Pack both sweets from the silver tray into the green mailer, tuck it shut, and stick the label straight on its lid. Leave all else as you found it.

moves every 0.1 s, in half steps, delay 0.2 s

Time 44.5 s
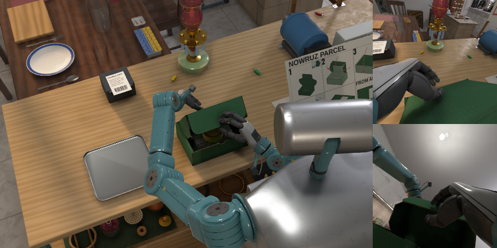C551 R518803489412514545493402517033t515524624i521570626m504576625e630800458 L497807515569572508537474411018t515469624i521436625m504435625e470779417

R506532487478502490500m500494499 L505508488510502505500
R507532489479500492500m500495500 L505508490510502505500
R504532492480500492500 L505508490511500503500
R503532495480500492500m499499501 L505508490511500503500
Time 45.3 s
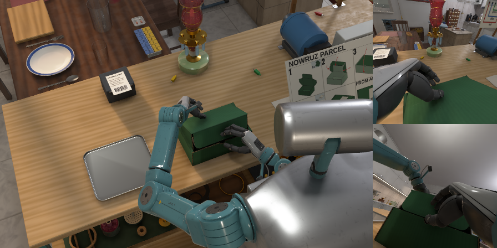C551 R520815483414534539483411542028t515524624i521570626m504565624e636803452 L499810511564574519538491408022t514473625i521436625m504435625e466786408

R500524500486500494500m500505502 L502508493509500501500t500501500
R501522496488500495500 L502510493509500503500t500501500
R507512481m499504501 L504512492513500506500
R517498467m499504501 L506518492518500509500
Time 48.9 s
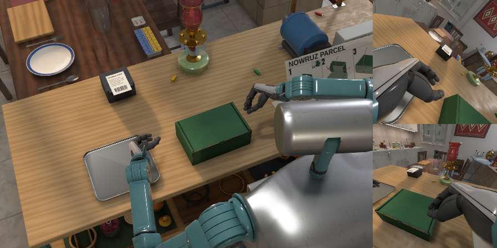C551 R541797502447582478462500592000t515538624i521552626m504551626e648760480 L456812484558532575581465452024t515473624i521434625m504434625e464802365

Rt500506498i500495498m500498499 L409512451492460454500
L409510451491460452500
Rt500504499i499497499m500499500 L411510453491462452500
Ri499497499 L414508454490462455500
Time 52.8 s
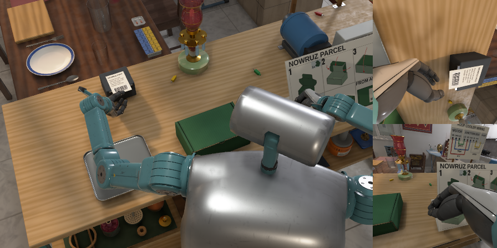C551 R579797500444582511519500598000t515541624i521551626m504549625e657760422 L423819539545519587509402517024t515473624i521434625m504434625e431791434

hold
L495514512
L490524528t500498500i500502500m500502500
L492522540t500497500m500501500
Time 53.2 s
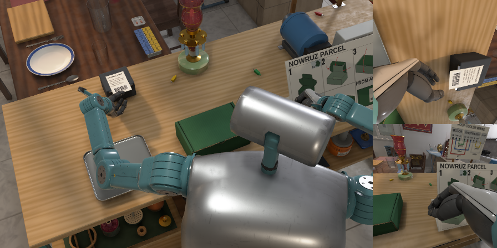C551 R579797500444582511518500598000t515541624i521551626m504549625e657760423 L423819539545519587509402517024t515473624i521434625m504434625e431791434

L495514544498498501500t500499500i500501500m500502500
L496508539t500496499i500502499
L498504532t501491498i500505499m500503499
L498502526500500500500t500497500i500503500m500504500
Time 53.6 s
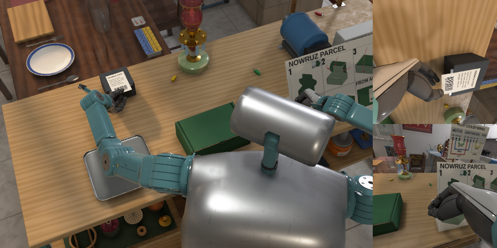C551 R579797500444582511519500598000t515541624i521551626m504549625e657760423 L421823548545519587509402517020t515471624i521436625m504435625e434787443

L498502521t500499501i500502501m500504500
L500502513t499500501i500502501m500504500
Lt500497500i500504500m500505500
Lt500496500i500505500m500504500
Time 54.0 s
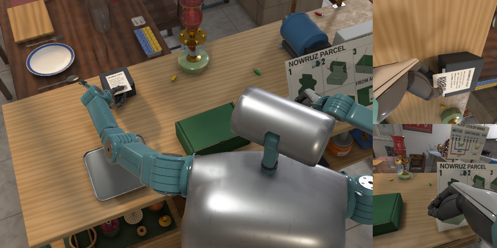C551 R579797500444582511519500598000t515541624i521551626m504549625e657760423 L421824553545519587508402517012t515467624i521439625m504440625e436781451

Lt500496500i500505500m500505500
Lt500497500i500505500m500505500
Lt500496500i500505500m500505500
Lt500496500i500504500
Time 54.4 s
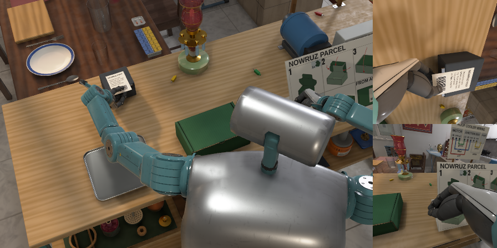C551 R579797500444582511519500598000t515541624i521551626m504549625e657760423 L421824553545519587509402517002t515462624i521445626m504445625e437780452

Lt500499500i500501500m500501500
Lt500494498i500504498m500502499
Lt501488495i499508496m500504497
Lt502485494i499509496m500505497
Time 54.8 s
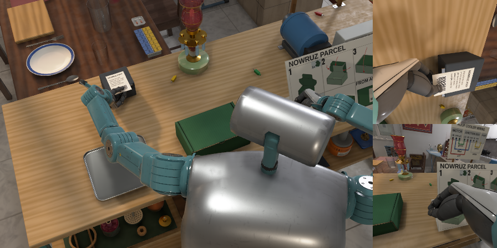C551 R579797500444582511519500598000t515541624i521551626m504549625e657760423 L421824553545519587509402517000t515461625i521448626m504448626e437780452

hold
L499500498i499510496m501505498
Lt501486495
L499500498
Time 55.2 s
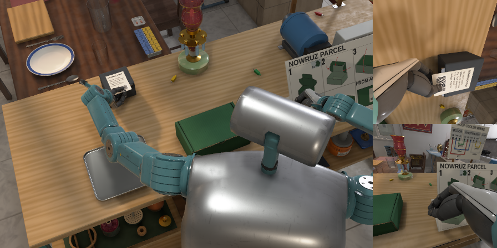C551 R579797500444582511519500598000t515541624i521551626m504549625e657760423 L421824553545519587509402517000t515459624i521449625m504449625e437780452

hold
hold
L500482494
L503464489
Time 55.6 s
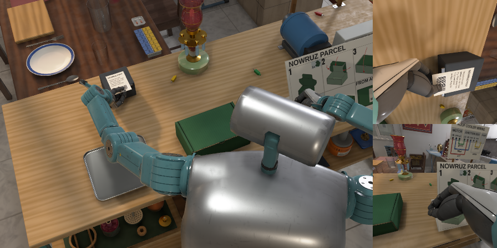C551 R579797500444582511519500598000t515541624i521551626m504549625e657760423 L421824553545519587509402517000t515459624i521449625m504449625e437780452

L505454484
L507446481
L513430475
L521418468
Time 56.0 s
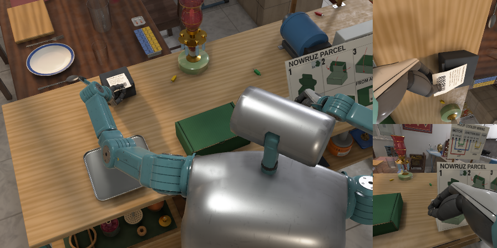C551 R579797500444582511518500598000t515541624i521551626m504549625e657760423 L421817551545519587509402517000t516459624i521448625m504449625e435783448

L543424465500506500500
L569442467497510499500
L586468475495512497500e501514485
L596490480495514497500
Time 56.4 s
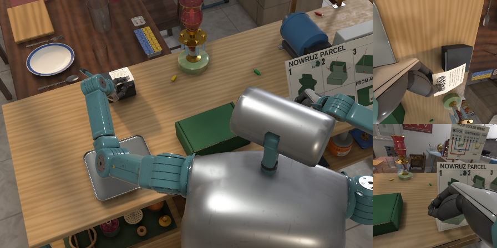C551 R579797500444582511518500598000t515541624i521551626m504549625e657760423 L429800544546520586510402518000t516459624i521448625m504449625e430785441

L601500480497516499500
L601498482497516499500
L601500482496516499500
L601500482495516497500
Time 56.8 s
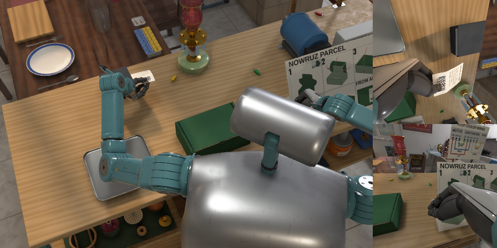C551 R579797500444582511519500598000t515541624i521551626m504549625e657760423 L450798539554522581511403519000t516459624i521448625m504449625e432789439

L601500482495516497500
L600498483496516499500
L600498483496516499500
L601500482496514499500
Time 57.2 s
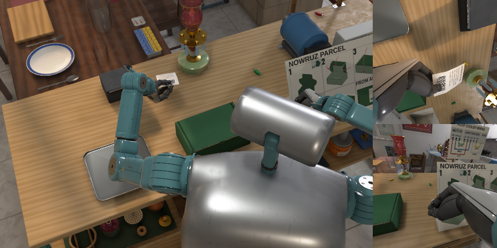C551 R579797500444582511519500598000t515541624i521551626m504549625e657760423 L472798535563525573512403522000t516459624i521448625m504449625e438793441

L601500482496514499500
L600500483496516499500e536504522
L600498483496516499500e539500523
L600500483496514499500
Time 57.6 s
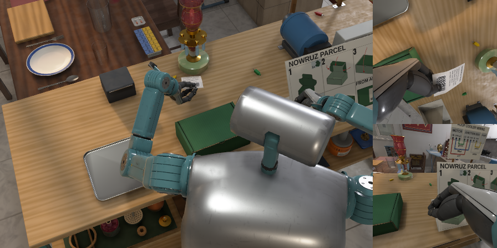C551 R579797500444582511519500598000t515541624i521551626m504549625e657760423 L495798531571527565515404524000t516459624i521448625m504449625e447795445

L601500482495514497500
L601500482495514497500
L598500484496514499500
L593498483496514499500
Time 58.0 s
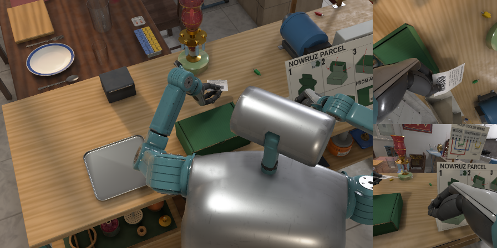C551 R579797500444582511519500598000t515541624i521551626m504549625e657760423 L517798527578528556516405525000t516459624i521448625m504449625e457796450

L577500486496512499500
L555500489498508501500
L528500495498504501500
hold
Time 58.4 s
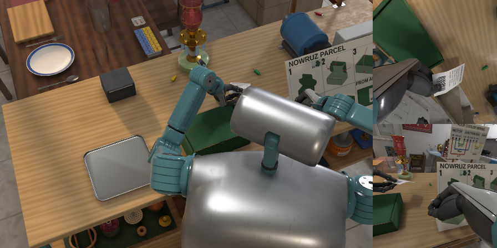C551 R579797500444582511519500598000t515541624i521551626m504549625e657760423 L536797523583530548519405527000t516459624i521448625m504449625e468795454

L500500500
hold
B500499501
B499495508
B497486520
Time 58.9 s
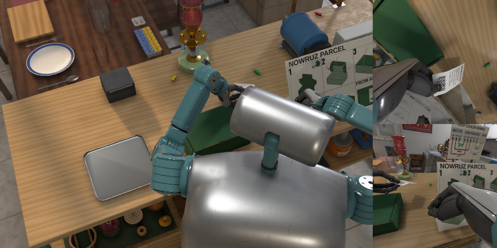C551 R579797500444582511518500598000t515541624i521551626m504549625e657760423 L538798523583530547519406527000t516459624i521448625m504449625e471795455

B496476533
B495468545
B494461555
B493455564
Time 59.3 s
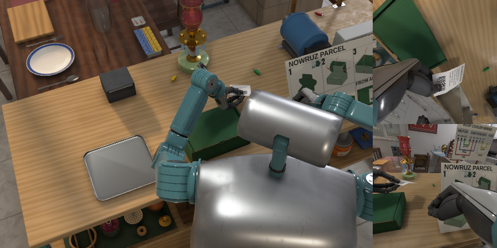C551 R577797501443582507513500599000t515541624i521551626m504549625e660760428 L535798521580530552517406528000t516459624i521448625m504449625e472795449

B493451569
B493450571
B493450570
B494452567
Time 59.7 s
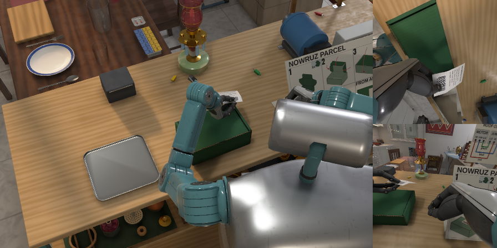C551 R572797501443582496493500600000t515541624i521551626m504549625e667760445 L526797512569530566512406531000t516459624i521448625m504449625e478795430

B494457561
B495463553
B495471542
B496480530
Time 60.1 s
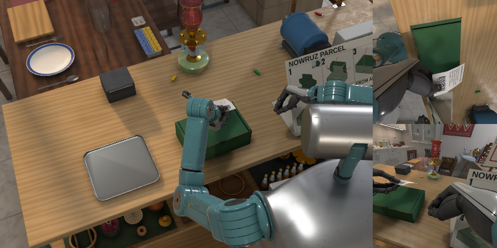C551 R566797500445582483471500596000t515541624i521551626m504549625e671760466 L519797501552530580504406533000t516459624i521448625m504449625e490795411

B498489516
hold
hold
hold
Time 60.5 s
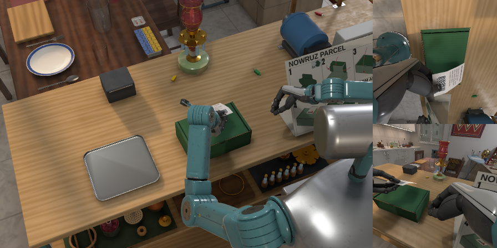C551 R564797500447582479463500593000t515541624i521551626m504549625e671760475 L517797497545530584502406533000t516459624i521448625m504449625e496795404

hold
hold
hold
hold
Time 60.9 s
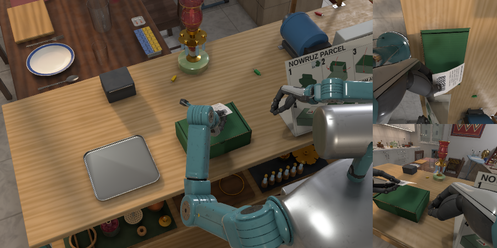C551 R563797500447582479464500593000t515541624i521551626m504549625e671760475 L517798497546530584502406533000t516459624i521448625m504449625e496795404

R477504505 L501516502
R452508513 L504532505
R428512519501498497500 L504544507497498499500
R415512523 L504544507
R409512523501498497500 L503538503496500499500
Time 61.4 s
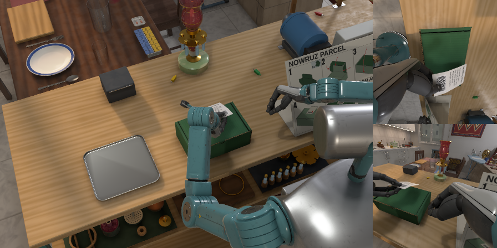C551 R560798500447582479463500593000t515541624i521551626m504549625e666761477 L517800497546530584502406533000t516459624i521448625m504449625e497796403

R407514523e403500512 L504532499491500497500
R407514523501500497500 L503526497485500492500
R407514525503500497500 L503520495480500492500
R405514526504498499500 L503514495480500492500
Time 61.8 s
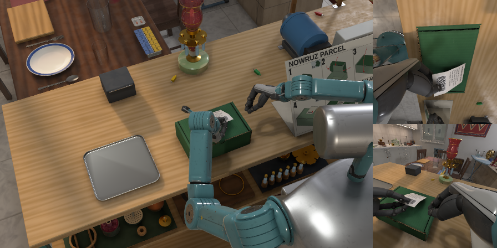C551 R539801506449583478462501592000t515541624i521551626m504549625e646763480 L518809498545533583500407537000t516459624i521448625m504449625e499798402

R409516525 L503510497484500495500
R424524520502500499500 L501506497491500497500
R444532514502500499500
R468538506
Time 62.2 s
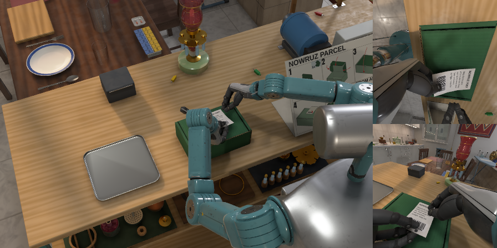C551 R522804510451584478460501592000t515541624i521551626m504549625e623763478 L519813497547540578495412548000t516459624i521448625m504449625e499796406

R490538501
R501534502
R502528499
R499526498
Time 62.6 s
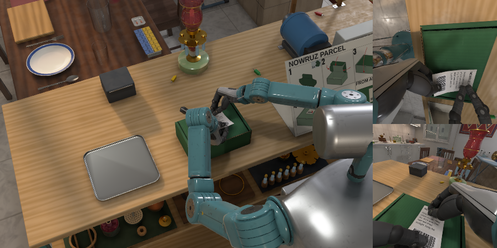C551 R512812513452585478460500592000t515541624i521551626m504549625e613765474 L519814497548542577494414550000t516459624i521448625m504449625e499795406

R500522500
R502516499
Lt500490497i500508497m500503499
R503514497 Lt500497499i500503499m500501500
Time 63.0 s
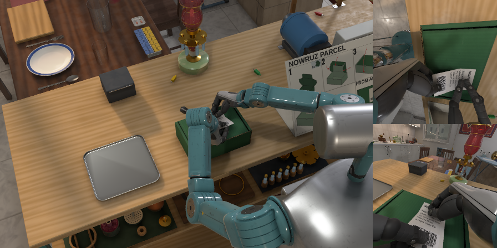C551 R511817513451584479460499592000t515541624i521551626m504548624e612767472 L519814497548542577494414550000t516459624i521448625m504449625e499795406

Lt500501500i500499500m500499500
Li499499500
Lt500502500i499498500m500498500
Lt500502500i500497500m500497500
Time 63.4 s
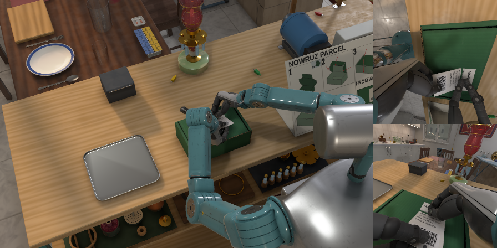C551 R512817513451585479460499592000t515540624i521551626m504547624e612768472 L519814497548542577494414550000t516460624i521448626m504448626e499795406

Rm500502501 Lt500506500i500493500m500493500
Lt500505500i500492499m500493500
Li500493499
Lt500502500i501495499
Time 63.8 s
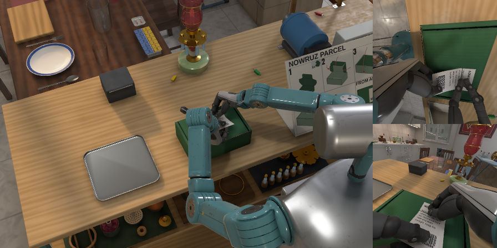C551 R512817513451585479460499592000t515540624i521551626m504547623e612768472 L519814497548542577494414550002t515462624i521445626m504445626e500795406

Li501497500
Lt500501500m500500499
L499500498i500500501
L501500496i500502501
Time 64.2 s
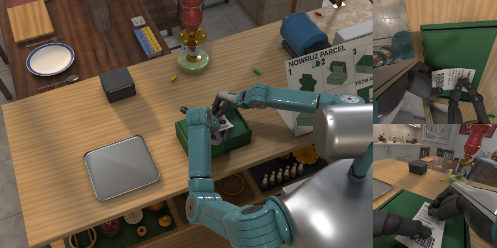C551 R512817512451585479460499592000t515540624i521551626m504547623e612768472 L519814497548542577494414550014t515467624i521436624m504438626e499795406

L503502495i500503500
L503502495
L502502493
L502500493
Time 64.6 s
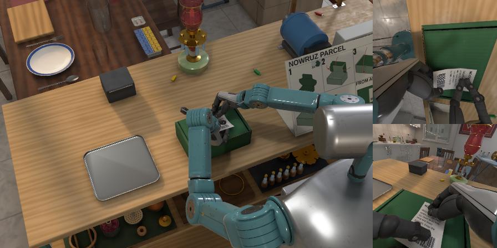C551 R512817512451585479460499592000t515540624i521551626m504547623e612768472 L519813496548542577494414550014t515467624i521437626m504439625e499796405

L502500493
hold
hold
hold
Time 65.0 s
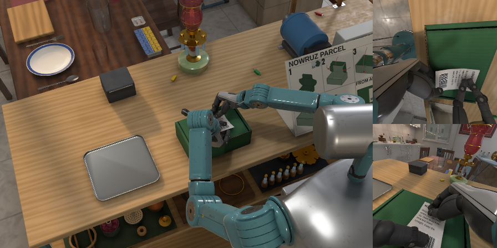C551 R512817512451585479460499592000t515540624i521551626m504547623e612768472 L520814494548542577494414550013t515467624i521438625m504439625e499797404

hold
hold
L499500503
hold
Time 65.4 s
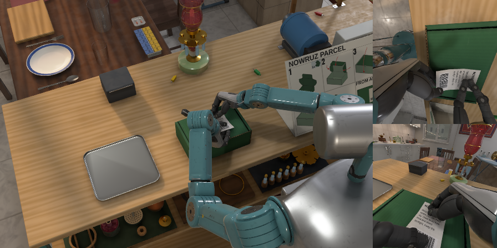C551 R512817512451585479460499592000t515540624i521551626m504547623e612768472 L520814494548542577494414550013t515467624i521438625m504439625e499797404

hold
hold
L507498483t500503500i500498500m500498500
L513492462
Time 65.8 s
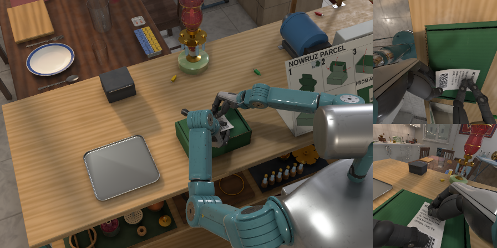C551 R512817512451585479460499592000t515540624i521551626m504547623e612768472 L520814494548542577494414550013t515467624i521438625m504439625e499797404

L499486450504508501500
R501508497 L478482444507516502500
R498494492e504490505 L455478443509524501500
R496480480 L440474444509528501500
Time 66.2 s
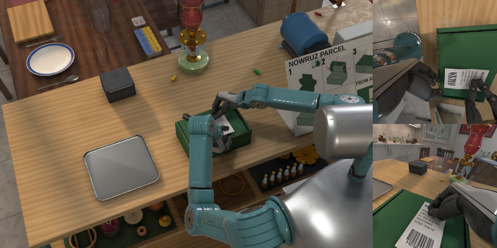C551 R512817512451585479460499592000t515540624i521551626m504547623e612768472 L520811486550540576497413548018t515470624i521437625m504437625e498800399

R505478463 L439470448509526501500e447482460
R517492455 L447468452507520502500t500504500i500496500m500496500e445476461
R517514467 L455468458505512503500t500509500i500491500m500490500e449474464
R507528483 L461470464503506501500t500514500i500486500m500486500e449470466
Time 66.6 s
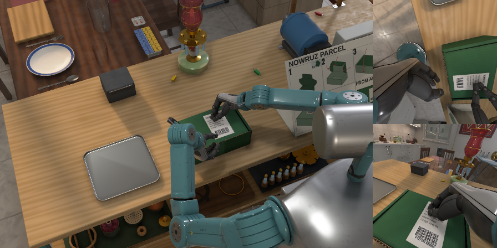C551 R512814507451585479460500592000t515541624i521551626m504549624e615766474 L509805473563536569506410542019t515470624i521436625m504437625e488798390

R500522494 L467472470t500512500i500488500m500488500e452466467
R501506497 L476476476e460468473
R504492492 L488486487e478482484
R508480485
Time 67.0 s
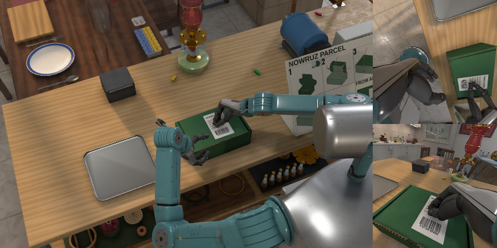C551 R514817503451585479460500592000t515541624i521551626m504548624e618769474 L501798466565536567509409540047t515484624i522422625m504422625e477792382

R515480468
R519494454 L500500500
R516514464
R507526483
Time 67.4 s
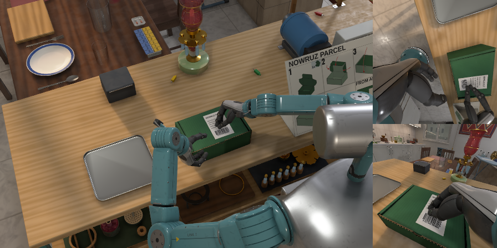C551 R516814498451585479460500592000t515541624i521551626m504549624e621769475 L500797465565536567509409540050t515486624i522421625m504420625e475790380

R503522495
hold
hold
R499482498
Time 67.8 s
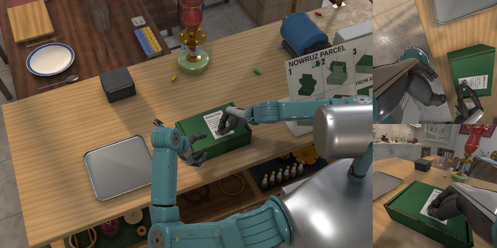C551 R518817495451585479460500592000t515541624i521551626m504549624e624772475 L500797465565536567509409540050t515486624i522420625m504420625e475790380

R505460496e506476513
R526442496t500496500i500505500m500507501e528468521
R550440492t500483501i501516502m500521502
R568444489t500475501i501525501m500523501
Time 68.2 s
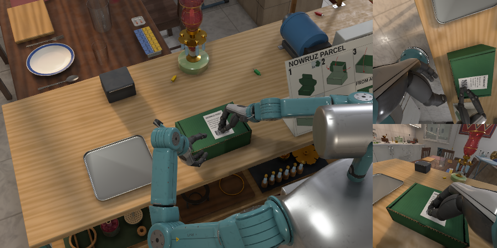C551 R519812494451585479460500592000t515540624i521551626m504550624e625770476 L500797465565536567509409540050t515486624i522420625m504420625e475790380

R579454485t500479500i500523500
R582460486i499514498m500512499
R578462488e577476505
R564470490
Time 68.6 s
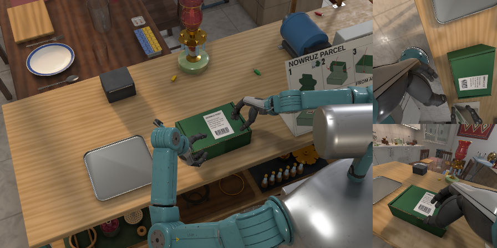C551 R534801491451585480461499592043t515517625i522576626m504573626e639765480 L500797465565536567509409540050t515486624i522420625m504420625e475790380

R544480492m500502500
R522490495
hold
hold
